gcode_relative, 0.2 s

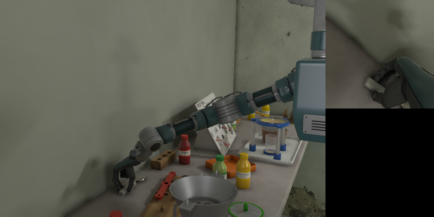R 677 103 11, 0 -1 -100, 99 10 0, 18, tips 15 30 125, 23 64 125, 6 62 126, -10 40 66, -22 39 59. Base. Camera 14 1013 540, 47 -86 -20, -88 -48 -1

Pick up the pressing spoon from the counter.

G91 G1 X0.0 Y0.0 Z0.0 A0.0 B0.0 C0.0 S17.2
M100 (thumb) 0.1 -3.8 0.2
M100 (index) 0.0 -3.5 0.1
M100 (middle) 0.1 2.9 -0.6
